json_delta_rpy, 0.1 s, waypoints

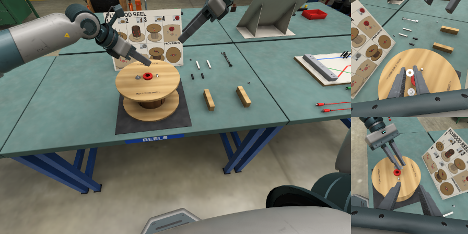R 693 -207 1175, 33 57 -75, 86 -51 0, 52. L 724 -53 1074, 30 -59 -75, -89 -45 -1, 22. Base. Camera 129 -21 1448, 59 -16 -79, -26 -97 0

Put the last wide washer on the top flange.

{"right": {"position": {"x": 0.2, "y": -0.3, "z": -0.2}, "rotation": {"roll": -0.4, "pitch": 0.1, "yaw": -0.2}}, "left": {"position": {"x": -28.9, "y": -36.9, "z": -27.7}, "rotation": {"roll": -0.4, "pitch": 0.2, "yaw": -8.5}, "grip": 0.00}, "base": {"forward": 0.2, "left": 0.1, "turn_left": 0.0}}
